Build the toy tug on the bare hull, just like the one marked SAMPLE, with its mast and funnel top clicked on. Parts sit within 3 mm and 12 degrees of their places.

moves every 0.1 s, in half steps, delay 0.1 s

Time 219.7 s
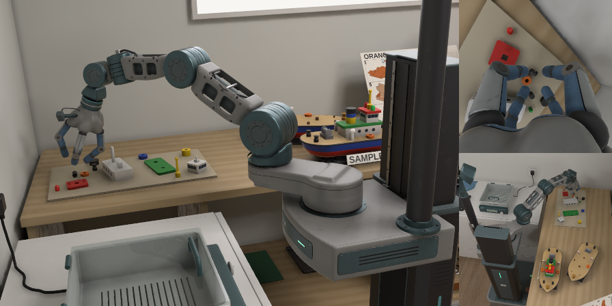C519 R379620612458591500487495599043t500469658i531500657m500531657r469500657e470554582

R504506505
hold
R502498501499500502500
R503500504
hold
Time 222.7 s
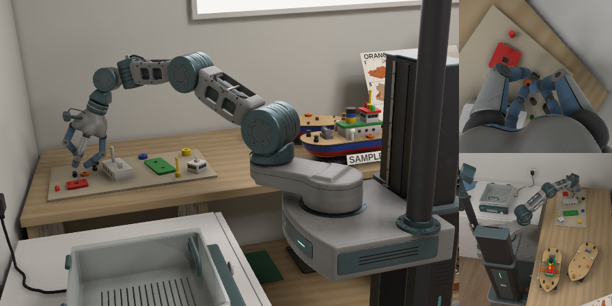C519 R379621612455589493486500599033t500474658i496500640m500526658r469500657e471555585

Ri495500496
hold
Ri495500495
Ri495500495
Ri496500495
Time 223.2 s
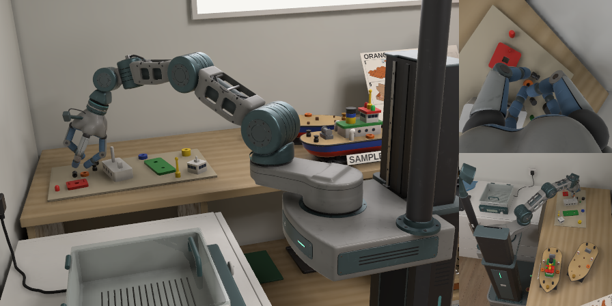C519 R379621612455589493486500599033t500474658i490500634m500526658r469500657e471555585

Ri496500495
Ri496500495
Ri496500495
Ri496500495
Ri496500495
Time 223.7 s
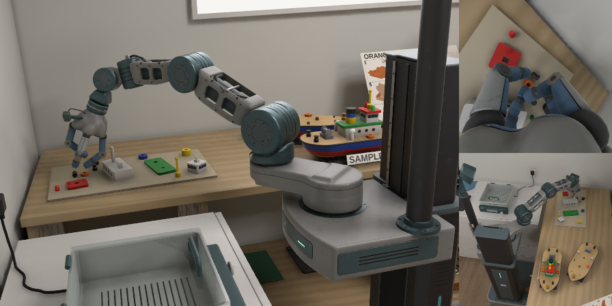C519 R379621612455589493486500599033t500474658i484500627m500526658r469500657e471555585

Ri496500495
Ri496500495
Ri497500495
Ri497500495
Ri497500495r503500501
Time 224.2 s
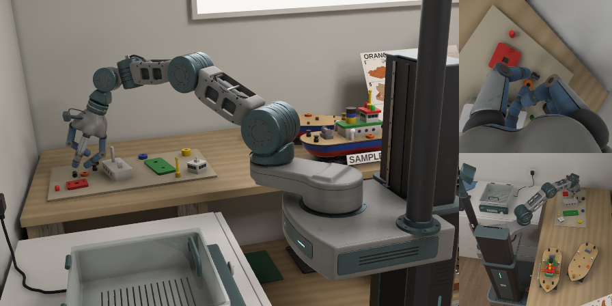C519 R379621612455589493486500599033t500474658i478500619m500526658r469500657e471555585

Ri497500495r503500500
Ri498500496r507500498
Ri499500497r507500498
Ri500500498r507500498
Ri500500498r506500498
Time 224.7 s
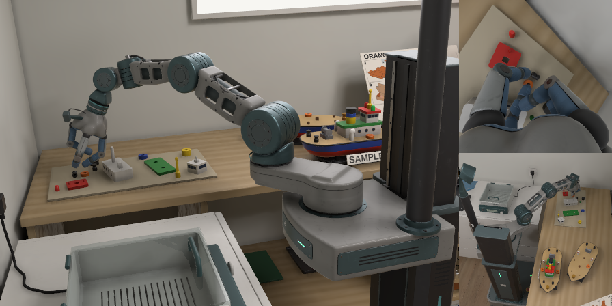C519 R379621612455589493486500599033t500474658i476500614m500526658r476500656e471555585

Ri500500498r506500498
Ri500500498r506500497
Ri500500498r506500497
Ri500500498r506500497
Ri500500498r506500497
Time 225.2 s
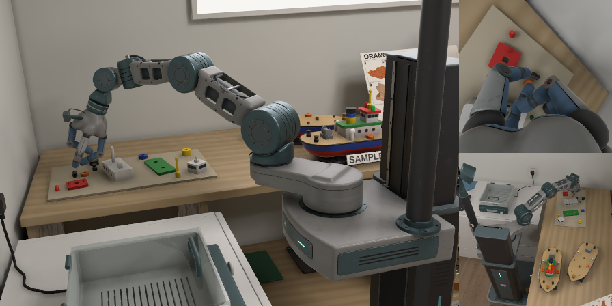C519 R379621612455589493486500599033t500474658i476500611m500526658r485500652e471555585

Ri500500498r506500497
Ri500500498r506500497
Ri500500498r503500500
Ri500500498r506500497
Ri500500498r506500497
Ri500500498
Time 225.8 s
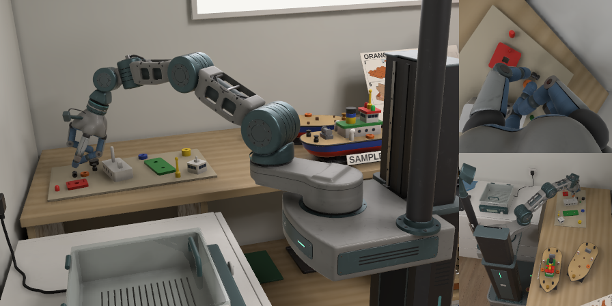C519 R379621612455589493486500599033t500474658i476500607m500526658r492500650e471555585

Ri500500498r506500497
Ri500500498r506500496
Ri500500498
Ri500500498r505500496
Ri500500498r505500496
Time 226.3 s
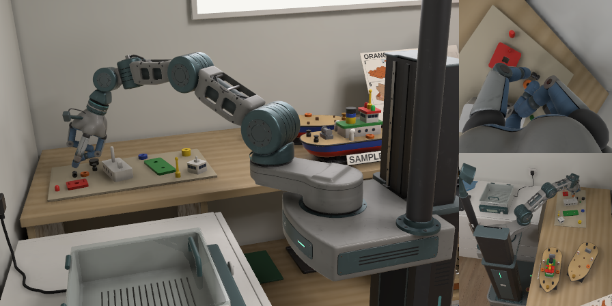C519 R379621612455589493486500599033t500474658i476500604m500526658r499500645e471555585

Ri500500498r505500496
Ri500500498r505500496
Ri500500498r505500496
Ri500500498r505500496
Ri500500498r505500496
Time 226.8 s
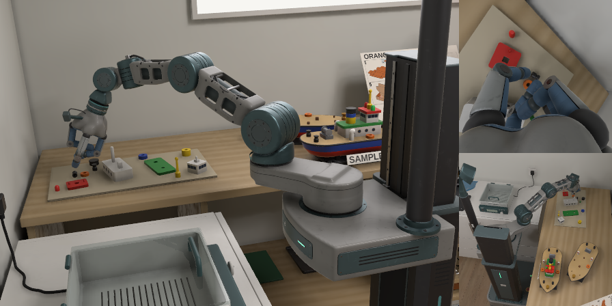C519 R379621612455589493486500599033t500474658i476500600m500526658r506500640e471555585

Rr505500495
Rr505500496
Rr505500495
Rr505500495
hold
Rr504500495
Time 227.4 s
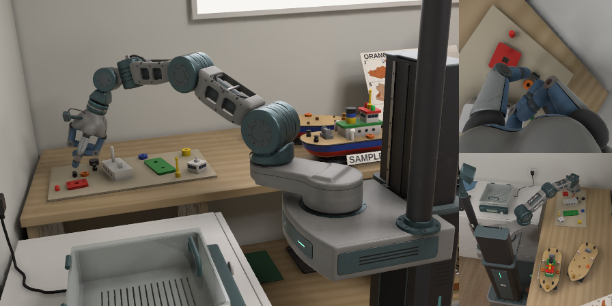C519 R379621612455589493486500599033t500474658i476500598m500526658r512500633e471555585

Rr504500495
Rr504500495
hold
Rr504500496
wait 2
R494510503
R488522505
R486528508
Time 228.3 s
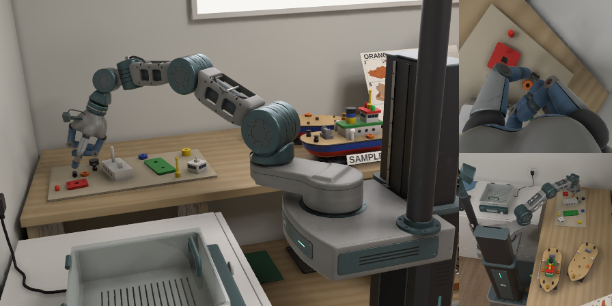C519 R378623612455589493486500599033t500474658i477500598m500526658r513500631e470556585

R486524508
R492524507
R495524502
R497520501
R497516501
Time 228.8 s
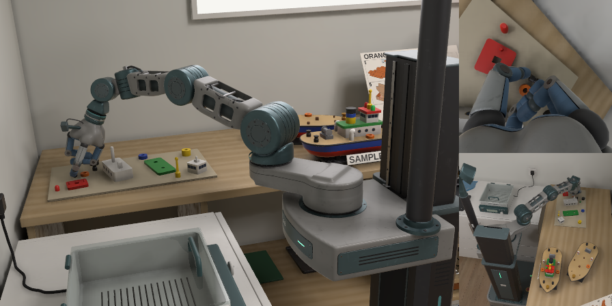C519 R376629614455589493486500599033t500474658i477500598m500526658r513500631e468564587

R498510499
hold
Rt500499500
Rm500501500
Rt500498500
hold
R500502500t500498500
Rt500498500
Rt500504501m500497500
Rt500504501
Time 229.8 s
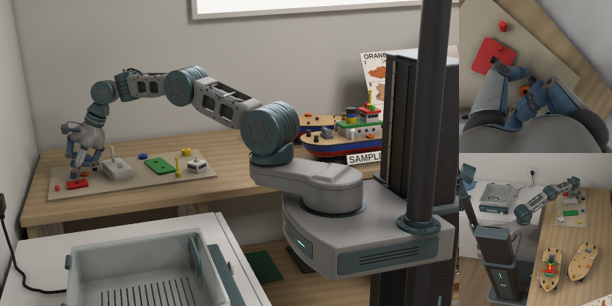C519 R376631614455589494486500599034t500473657i477500598m500526657r513500631e467564586

hold
R499504502
hold
Ri500500501
R500504504
hold
hold
Rr504500497
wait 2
Rt500504501i499500501m500497500r503500496
hold
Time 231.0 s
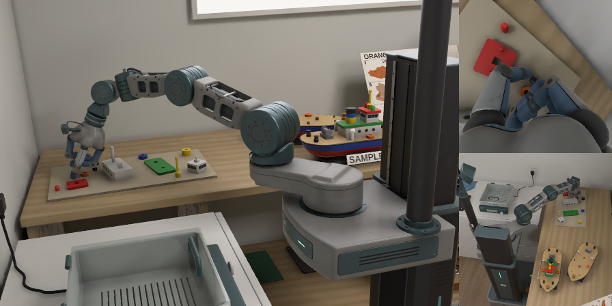C519 R376631613455589493485500599029t500476658i477500597m500523657r514500631e467564587

hold
Rt500505500m500497500r503500497
R497506505t500506499
Rt500508497m500497500
Rt500511495m500497500
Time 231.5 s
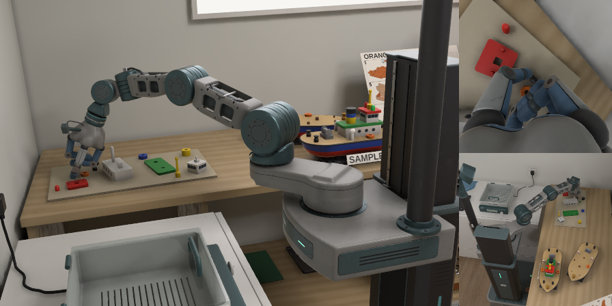C519 R376630613455589493485501599021t500479660i477500597m500519657r514500630e467564587

Rt500511495
Rt500510495m500497500
hold
hold
R501502503t500507496
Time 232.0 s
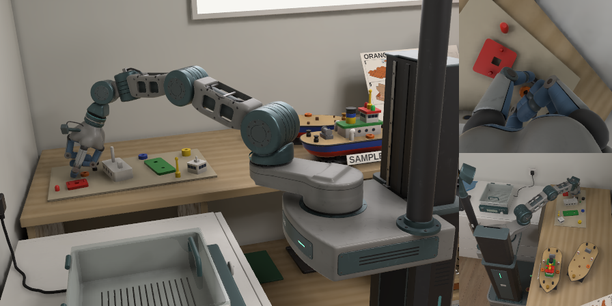C519 R376631613455589493485500599015t500485657i477500597m500519659r514500630e467564586

R501500503t500505497
R501498503t500504498m500497499
R504494502t500502500
R504488500
R504482497t500497501
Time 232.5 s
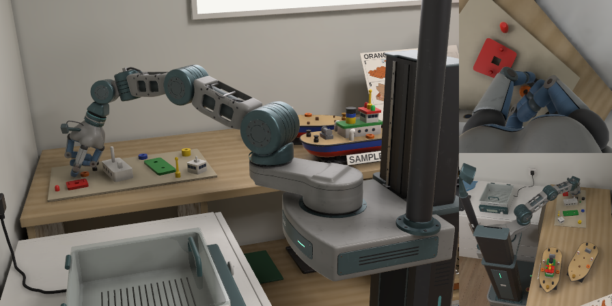C519 R376630614455589493486500599016t500486656i477500597m500521660r514500630e468563586

R504482497t500496502m500496499
R504482497t500495501
R505484498t500498501
R504488497t500501499
R503494499t500505499
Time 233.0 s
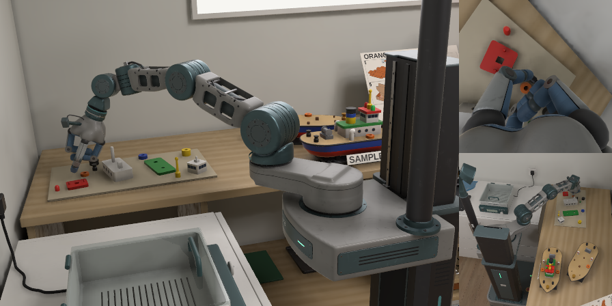C519 R377626613455589494486500599019t500481659i477500597m500519659r514500630e469560586

Rt500508497m500498500
Rt500508497
Rt500508496
Rt500506497
Rt500504498
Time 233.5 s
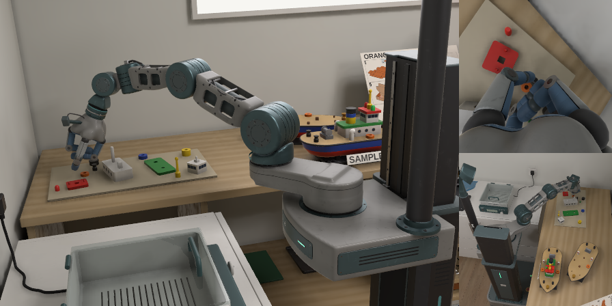C519 R378625613455589493486500599016t500486657i477500597m500521661r514500630e469559586

R500498500t500501500m500496499
R503488499
R508478502
R516468504500502500500t500497501
R524462506t500496501
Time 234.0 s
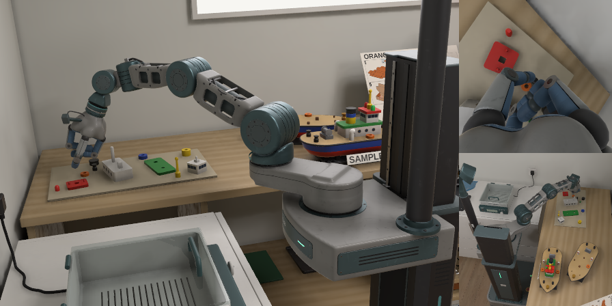C519 R379622613455589494486500599017t500486657i477500597m500522661r514500630e471556585

R534456509498496499500t500495501m500497499
R548452513501490498500
R563454519502484497500t500500499m500498500e546466521
R574458518502478497500t500502499e552468526
R585470524502476496500t500503499m500499500e553470527
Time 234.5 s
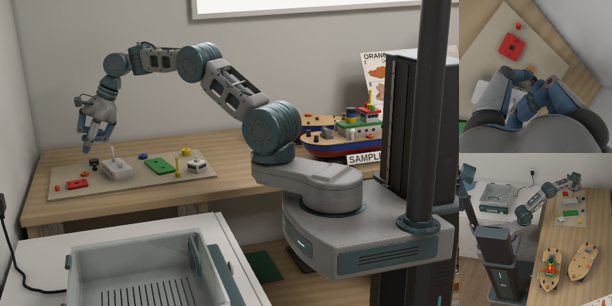C519 R391610617457590491478499598019t500481658i477500597m500519660r514500630e481547589

R588482523502472497500t500504499e554474526
R590492523502470496500t500504500m500498499e553478527
R591498525502470496500e554482526
R591506525502472496500t500504500
R592514524501472498500
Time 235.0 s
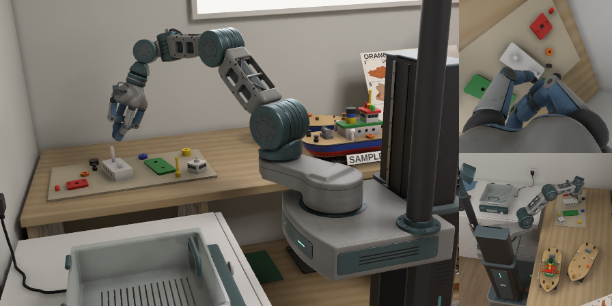C519 R412606623461591485457497590017t500484658i477500597m500520661r514500630e492541594

R590520523499474497500t500504498m500497499
R589524524499476497500
R585532524499480497500
R583538523496482498500
R578544520496484498500
